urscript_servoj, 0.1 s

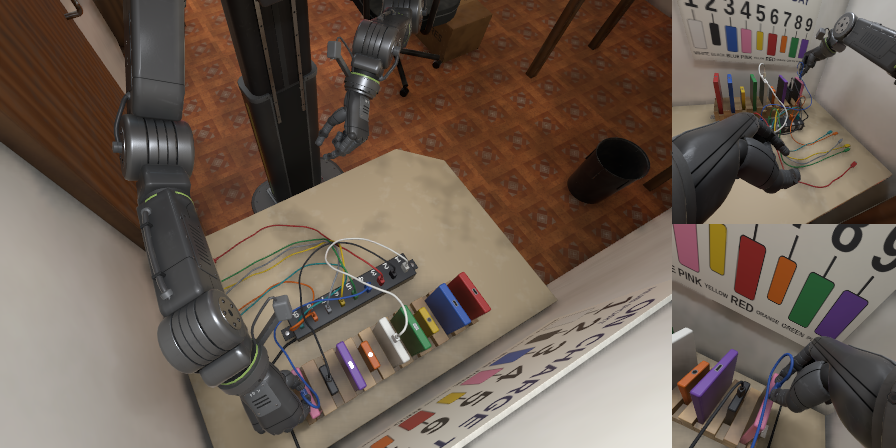R joints 37 32 -8 65 44 -63 7, 648 -375 193, 6 28 -96, 99 -17 1, 1, tips 11 28 104, 14 47 106, 6 38 53, -8 36 47, -18 35 43. L joints 0 13 -50 128 11 -64 65, 314 -116 204, -19 -72 -66, -98 16 10, 10, tips 13 -23 104, 13 -56 105, 5 -36 62, -8 -34 55, -18 -33 50. Torso joints 935. Base. Camera 671 -340 759, -35 25 -90, 57 82 1
servoj([0.6516, 0.5618, -0.1469, 1.1301, 0.7708, -1.0951, 0.1150]) # right
rq_move(251) # right
set_thumb([0.011, 0.028, 0.104]) # right
set_index([0.014, 0.047, 0.106]) # right
set_middle([0.006, 0.038, 0.053]) # right
set_ring([-0.008, 0.036, 0.047]) # right
set_little([-0.018, 0.035, 0.043]) # right
servoj([0.0065, 0.2186, -0.8668, 2.2278, 0.1993, -1.1178, 1.1269]) # left
rq_move(222) # left
set_thumb([0.013, -0.023, 0.104]) # left
set_index([0.013, -0.056, 0.105]) # left
set_middle([0.005, -0.036, 0.062]) # left
set_ring([-0.008, -0.034, 0.055]) # left
set_little([-0.018, -0.033, 0.050]) # left
set_torso([0.935])
set_base([0.000, 0.000, 0.0000])

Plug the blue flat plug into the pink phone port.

servoj([0.6478, 0.5592, -0.1468, 1.1309, 0.7631, -1.0908, 0.1257]) # right
rq_move(253) # right
set_thumb([0.016, 0.054, 0.093]) # right
set_index([0.019, 0.020, 0.092]) # right
set_ring([-0.009, 0.036, 0.047]) # right
servoj([0.0077, 0.2178, -0.8665, 2.2268, 0.2002, -1.1190, 1.1271]) # left
set_thumb([0.012, -0.023, 0.104]) # left
set_index([0.012, -0.056, 0.106]) # left
set_little([-0.018, -0.033, 0.049]) # left
set_base([0.000, 0.000, -0.0003])
